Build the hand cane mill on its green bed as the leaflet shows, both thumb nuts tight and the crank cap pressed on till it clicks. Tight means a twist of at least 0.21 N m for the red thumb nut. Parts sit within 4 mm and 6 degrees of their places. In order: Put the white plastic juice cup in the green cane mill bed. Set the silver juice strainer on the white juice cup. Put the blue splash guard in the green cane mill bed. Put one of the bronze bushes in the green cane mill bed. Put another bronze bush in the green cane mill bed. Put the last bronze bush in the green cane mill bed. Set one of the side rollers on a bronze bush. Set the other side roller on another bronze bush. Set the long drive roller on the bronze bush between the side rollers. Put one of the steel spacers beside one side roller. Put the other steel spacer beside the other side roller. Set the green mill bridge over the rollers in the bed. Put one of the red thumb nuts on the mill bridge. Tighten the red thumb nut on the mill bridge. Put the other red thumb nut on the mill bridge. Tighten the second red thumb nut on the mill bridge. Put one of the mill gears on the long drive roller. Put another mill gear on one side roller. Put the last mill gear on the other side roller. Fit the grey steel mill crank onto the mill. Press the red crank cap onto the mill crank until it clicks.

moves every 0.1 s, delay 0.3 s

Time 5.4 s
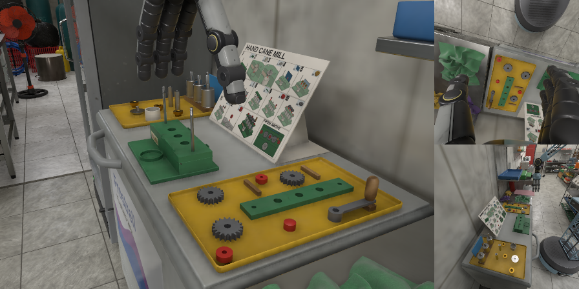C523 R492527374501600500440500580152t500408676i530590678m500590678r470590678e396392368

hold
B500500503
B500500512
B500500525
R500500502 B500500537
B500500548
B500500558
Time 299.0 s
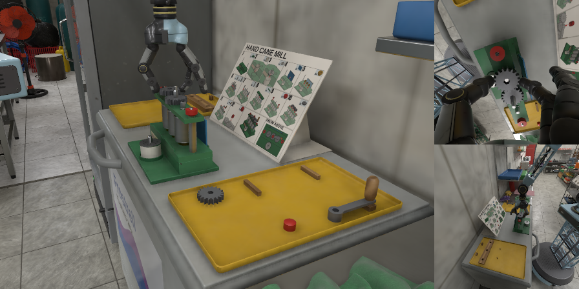C523 R468560492501600500600499508051t500462676i530595676m500536678r470595676e408395466

hold
Rt500510498m500484496
R500500500t500503499m500494499
Rt500499500m500501500
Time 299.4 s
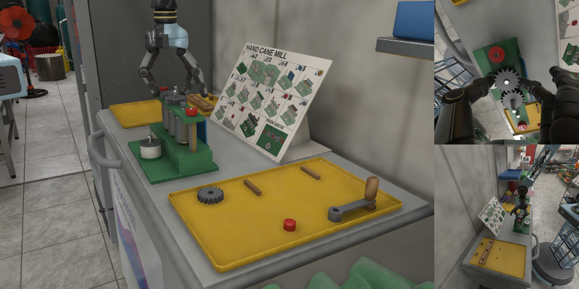C523 R468562492501600500600499508051t500462676i530595676m500536678r470595676e410396467

hold
Rt500499500
Rm500501500
R500499500t500497500m500502500
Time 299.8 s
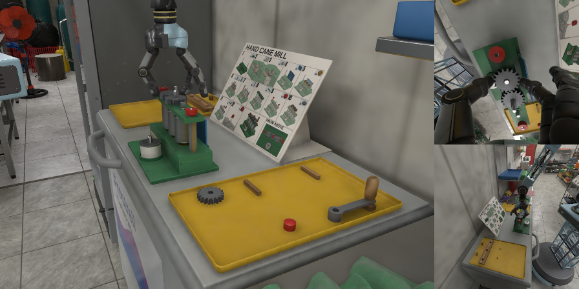C523 R468562492501600500600499508054t500460676i530595676m500538678r470595676e410396467

R500496500t500493500i500510495m500506500r500510495
R500490500t500494500i500519489r500517491
R500484498t500496500i500520488r500519489
R503483491500499500500i500518488r500515490
R508486481r500511492
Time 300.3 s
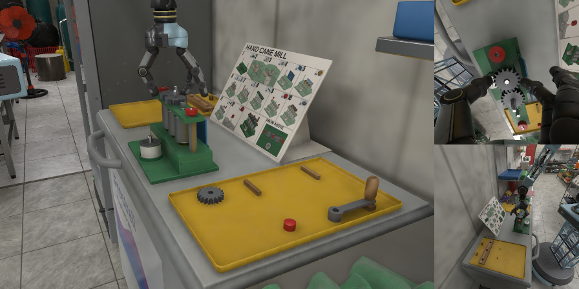C523 R468561492501600500600499508063t500456676i530600673m500542678r470600674e408395466

R515493467500498501500i500507494r500508494
R519500455500497501500r500505495
R522505448500497501500r500504496
R523507445500497500500
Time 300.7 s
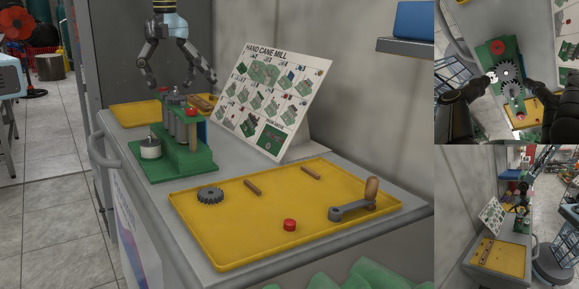C523 R470555486501600500600499509067t500454676i530622660m500544678r470619662e406392461

R523508445500497500500i500501499r500502498
R522508445500497500500
R523508445499496500500
R523507445499496500500
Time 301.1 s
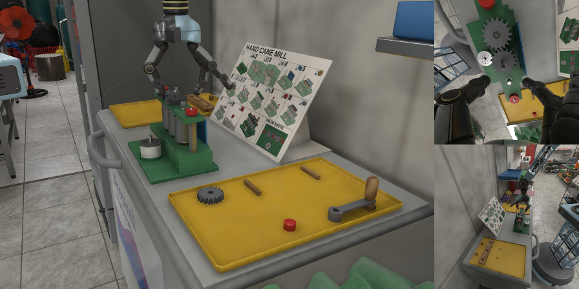C523 R478556467500600500599500513067t500454676i530624657m500544678r470623658e412394454

R523509445500497500500
R523512446500497499500
R520523452
R516533462499498499500
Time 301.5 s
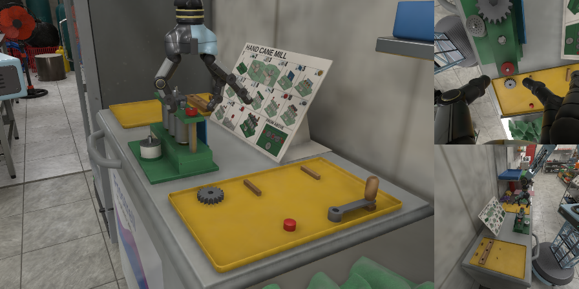C523 R489560441499600500598501519067t500454676i530624657m500544678r470624657e423398441

R510543475
R505547487
R502540495
R500529500
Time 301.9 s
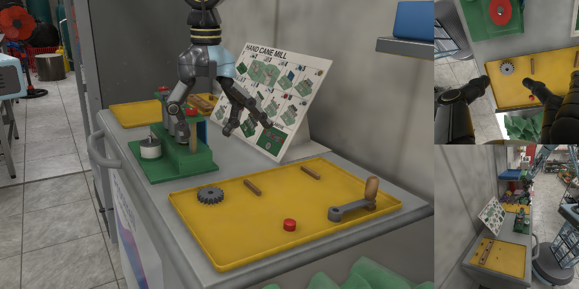C523 R497571422500600500597500523067t500454676i530624657m500544678r470624657e436407432

R499515501
R499505501500499500500
hold
hold
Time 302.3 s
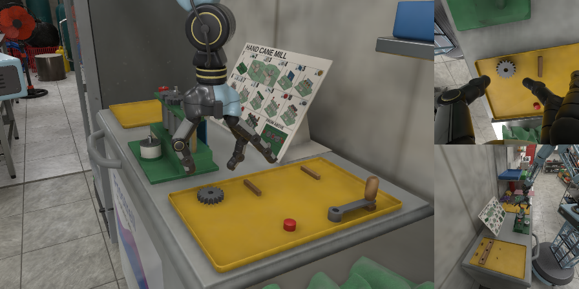C523 R497587420500600500597500523067t500454676i530624657m500544678r470624657e445415430

hold
R499510500t500501500m500498500
R499521499t500505500i500497503m500493500r500497503
R500527499t500501500i500500501m500498500r500500501
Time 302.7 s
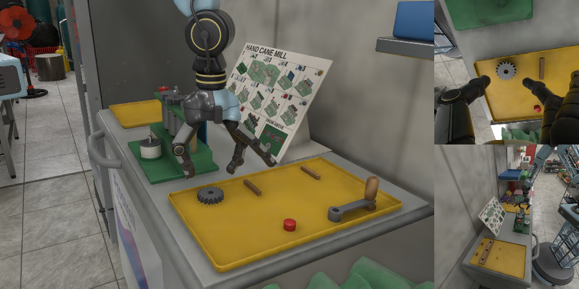C523 R497587420500600500597500524067t500454676i530624657m500544678r470624657e445415430

R500525500i500501500m500501500r500501500
R499520500500499499500
R499515500
R500508500
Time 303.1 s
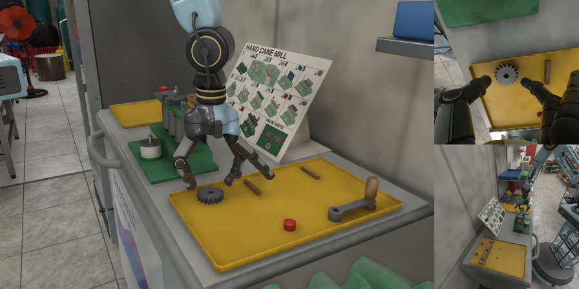C523 R497597419499600500597501523063t500455676i530624658m500541678r470625657e451422429

hold
Rr500502498
hold
hold
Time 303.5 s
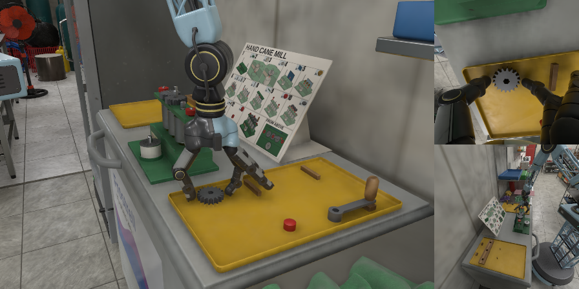C523 R497601419500600500597500524064t500455676i530624657m500542678r470623658e454425428

Rt500503500m500497500r500502498
Rt500507500m500493500
Rt500510500m500490500
R500500500500501500500t500511500m500489500
Rt500502499i500499501m500496499r500502498
R500501500500500500500t500506498i500494505m500488497r500499501
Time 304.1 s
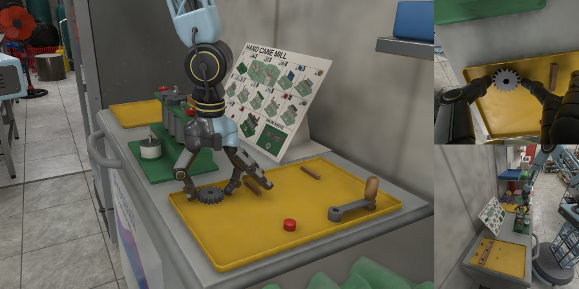C523 R497601419500600500597500524055t500460676i530625657m500538678r470622659e454425428

Rt500511497i500493506m500480495r500495504
Rt500512497i500492506r500492506
Rt500514497i500492506m500479495r500491507
Ri500492506r500492506
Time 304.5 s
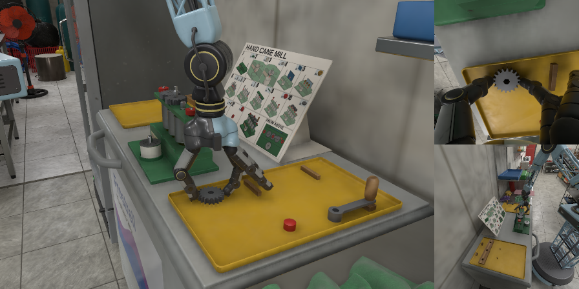C523 R497601419501600500597500524053t500461676i530620661m500537678r470620661e454425428

R500499500t500514497i500492505r500492505
R500491500i500492505r500495503
R500480500i500492505r500496502
R499467500i500492505r500494503
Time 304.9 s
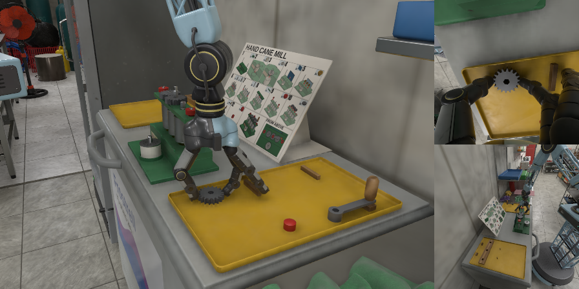C523 R497601419500600500597500524052t500461675i530610668m500536678r470609669e454425428

R499457501i500492504r500494503
R499447504r500494503
R497440507500499501500i500496502r500494503
R495438513500498501500i500497501r500495502
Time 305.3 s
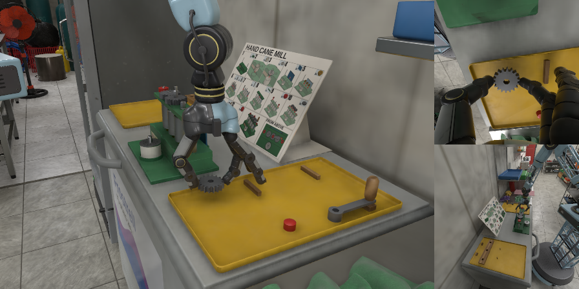C523 R497588420501600500597499524052t500461675i530600674m500536678r470602673e446416429

R492441520500498501500
R489448531500497501500
R485457540500495501500
R481471548500494501500
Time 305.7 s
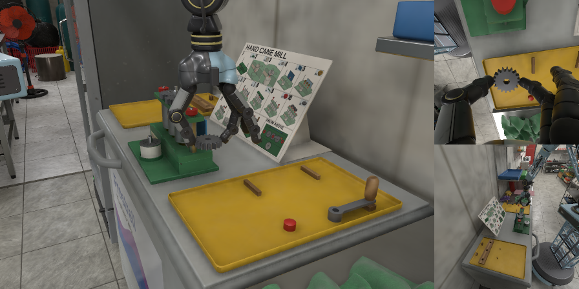C523 R496566424501600500597499526051t500461675i530596676m500536678r470596676e432404432

R479483554500494501500
R478493557500494501500
R479498556500494500500
R481504547500495500500
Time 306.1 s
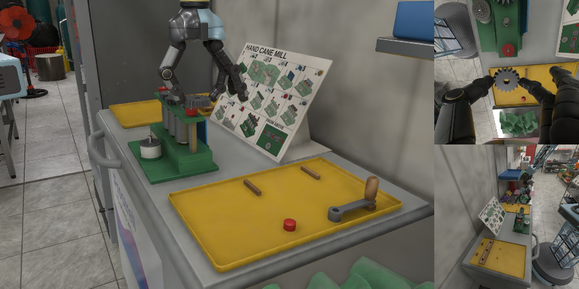C523 R488550444500600500594500533051t500461675i530595676m500536678r470595676e413393442

R486508535500496500500
R492514519501497501500
R497516507
R500511500
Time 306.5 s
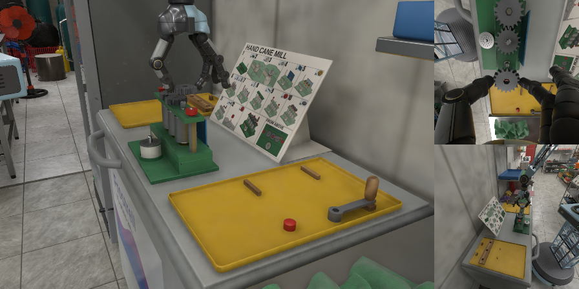C523 R480552464501600499592500540051t500461675i530595676m500536678r470595676e409392449

hold
hold
hold
hold
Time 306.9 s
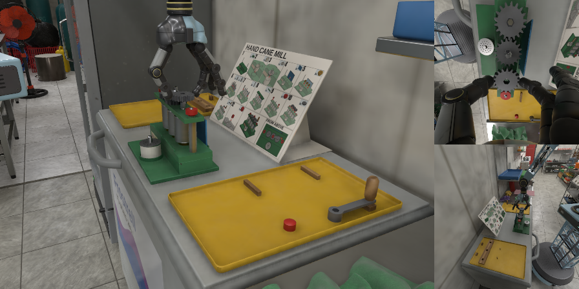C523 R479556466500600500591500541051t500461675i530595676m500536678r470595676e413394450

hold
hold
R500501500
R501502500499500499500
R501504500
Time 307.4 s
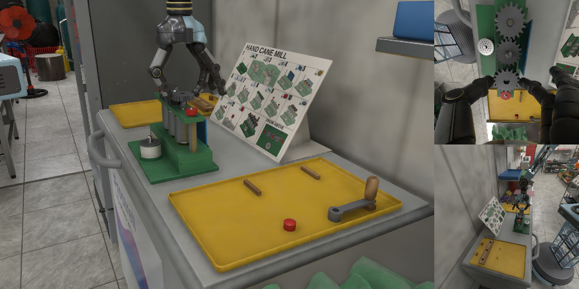C523 R479556466500600500591500541051t500461675i530595676m500536678r470595676e413394450

R500505500
R500505499
R500505499
hold
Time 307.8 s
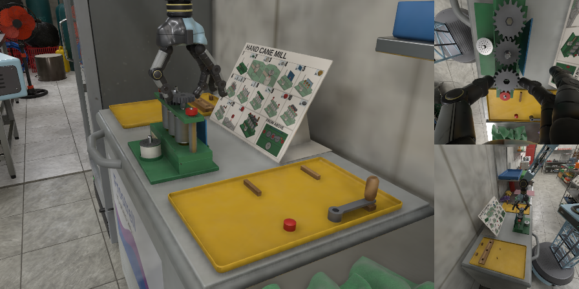C523 R480558466501600499591500541051t500461675i530595676m500536678r470595676e414395451

hold
hold
R500504500
R500509500
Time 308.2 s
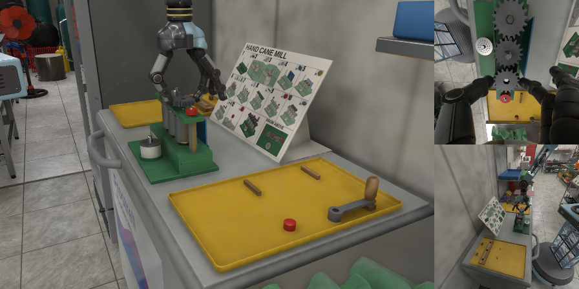C523 R480560466501600499591500541051t500461675i530595676m500536678r470595676e415395452

R500508500
hold
hold
hold
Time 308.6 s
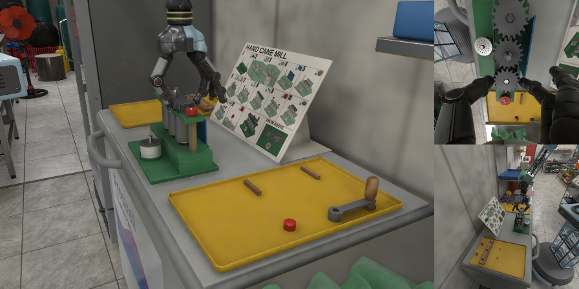C523 R480562466501600499591500541051t500461675i530595676m500536678r470595676e417396452

R500500500t500510498m500484496r500499500
Rt500503499m500495499
Rt500499500m500501500r500501500
Rr500501500
